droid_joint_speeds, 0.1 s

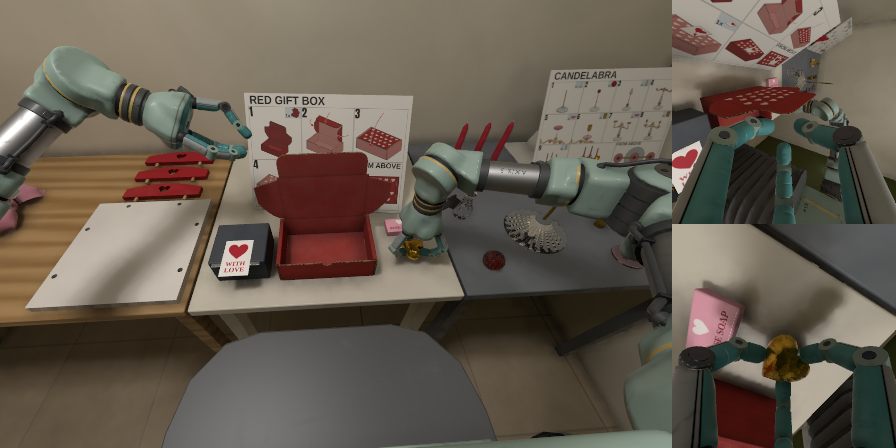R joints 83 43 -96 107 -128 97 38, 476 -209 28, 0 0 -100, -100 5 0, 39, tips 0 -29 132, 24 14 132, -23 12 132. L joints 77 47 -58 83 -79 87 -51, 559 148 275, 4 -87 -50, 50 -41 76, 27, tips 0 22 147, 18 -11 146, -18 -11 146. Torso joints 289. Base. Camera 105 -4 561, 65 -4 -76, -6 -100 0

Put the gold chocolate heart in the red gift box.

[0.25, -0.12, 0.07, 0.09, 0.12, 0.25, 0.06, 0.83, 0.000, 0.000, 0.000, 0.000, 0.000, 0.000, 0.000, 0.000, 0.000, 0.00, 0.00, 0.00, -0.01, 0.00, 0.00, -0.01, 0.81, 0.000, 0.000, 0.000, 0.000, 0.000, 0.000, 0.000, 0.000, 0.000, 0.000, 0.000, 0.000, 0.00]
